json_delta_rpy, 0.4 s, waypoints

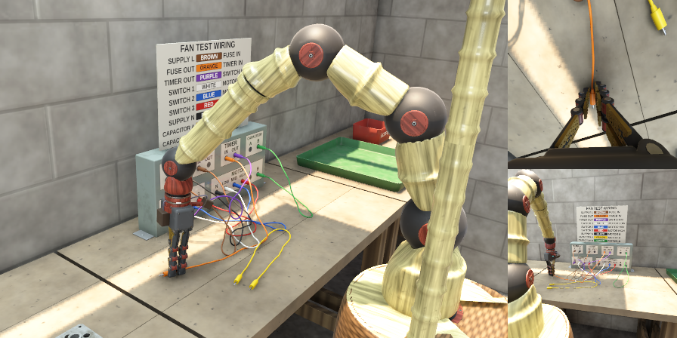R 588 190 20, 2 5 -100, -94 35 0, 11. Base. Camera -177 928 681, 55 -76 -35, -80 -60 4

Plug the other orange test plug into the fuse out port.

{"arm": {"position": {"x": -63.0, "y": -78.7, "z": 103.6}, "rotation": {"roll": 0.0, "pitch": -0.4, "yaw": -10.1}, "grip": 0.00}}
